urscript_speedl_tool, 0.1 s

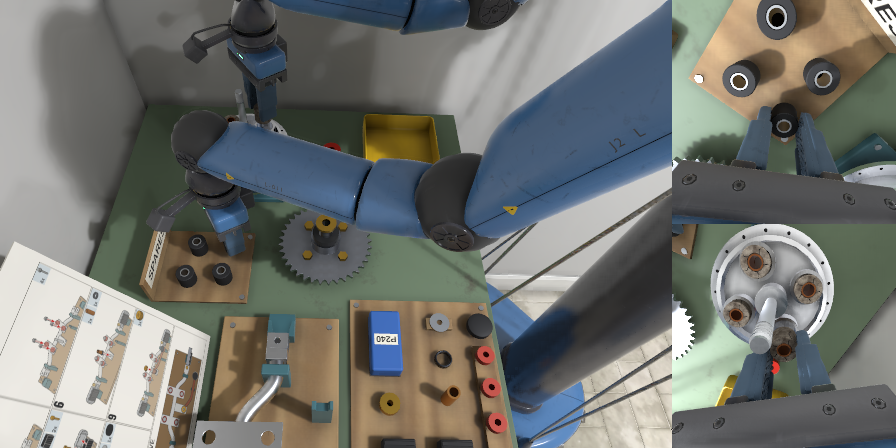R -104 531 595, -1 100 0, -59 -1 81, 27. L -147 641 401, 0 100 0, -49 0 87, 28. Base. Camera 676, 3 83 56, 100 -4 0

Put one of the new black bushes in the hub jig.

speedl(in_tool([0.001, -0.003, -0.007, 0.00, 0.00, 0.00]), a=5) # right
rq_move(208) # right
speedl(in_tool([0.000, 0.000, 0.000, 0.00, 0.00, 0.00]), a=5) # left
rq_move(211) # left
set_base([0.000, 0.000, 0.00])
